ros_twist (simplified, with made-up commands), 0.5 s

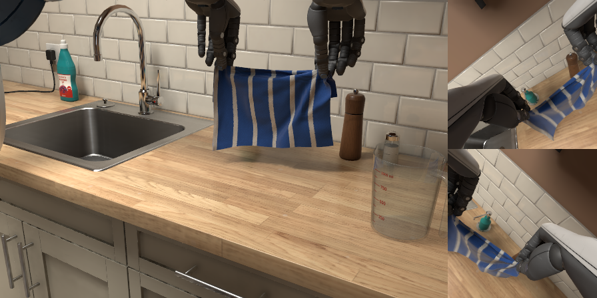R 774 -368 1160, 1 0 -100, 97 25 1, 0, tips 16 56 177, 28 73 179, 5 74 180, -18 70 173, -39 72 155. L 728 -135 1160, 2 0 -100, -99 -12 -2, 0, tips 23 -62 177, 32 -76 180, 6 -72 179, -18 -70 173, -39 -73 155. Camera -228 -779 1347, 78 52 -33, 56 -83 0

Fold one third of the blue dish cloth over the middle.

right_twist: {linear: {x: 0.042, y: 0.009, z: -0.101}, angular: {x: 0.00, y: 0.00, z: 0.00}}
right_gripper: {position: 0.000}
right_thumb: {thumb_x: 0.000, thumb_y: 0.000, thumb_z: 0.000}
right_index: {index_x: 0.000, index_y: 0.000, index_z: 0.000}
right_middle: {middle_x: 0.000, middle_y: 0.000, middle_z: 0.000}
right_ring: {ring_x: 0.000, ring_y: 0.000, ring_z: 0.000}
right_little: {little_x: 0.000, little_y: 0.000, little_z: 0.000}
left_twist: {linear: {x: 0.043, y: 0.008, z: -0.062}, angular: {x: 0.00, y: 0.00, z: 0.00}}
left_gripper: {position: 0.000}
left_thumb: {thumb_x: 0.000, thumb_y: 0.000, thumb_z: 0.000}
left_index: {index_x: 0.000, index_y: 0.000, index_z: 0.000}
left_middle: {middle_x: 0.000, middle_y: 0.000, middle_z: 0.000}
left_ring: {ring_x: 0.000, ring_y: 0.000, ring_z: 0.000}
left_little: {little_x: 0.000, little_y: 0.000, little_z: 0.000}
